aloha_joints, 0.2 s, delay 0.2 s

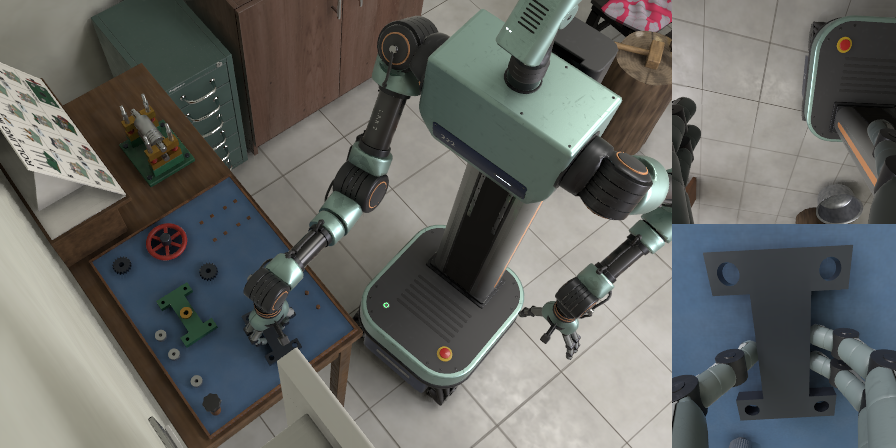R joints 30 -9 67 -8 -96 20, 576 -162 835, 2 -1 -100, 96 -28 2, 35, tips 0 -26 146, 12 25 147, -12 25 147. L joints -57 21 118 13 -60 101, 93 311 714, 0 0 -100, 0 -100 0, 126, tips 0 75 145, 12 -74 147, -12 -74 147. Torso joints 772. Base. Camera 915 297 2446, -35 -29 -89, -67 74 2
[-0.987, 0.371, 2.053, 0.233, -1.047, 1.766, 1.00, 0.000, 0.075, 0.145, 0.012, -0.074, 0.147, -0.012, -0.074, 0.147, 0.521, -0.162, 1.165, -0.148, -1.667, 0.351, 0.27, 0.000, -0.026, 0.146, 0.012, 0.025, 0.147, -0.012, 0.025, 0.147, 0.772, 0.000, 0.000, 0.000]

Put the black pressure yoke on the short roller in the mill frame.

[-0.988, 0.371, 2.052, 0.233, -1.045, 1.766, 1.00, 0.000, 0.075, 0.145, 0.012, -0.074, 0.147, -0.012, -0.074, 0.147, 0.522, -0.163, 1.166, -0.149, -1.670, 0.351, 0.13, 0.000, -0.001, 0.135, 0.012, 0.004, 0.140, -0.012, 0.003, 0.139, 0.772, 0.000, 0.000, 0.000]
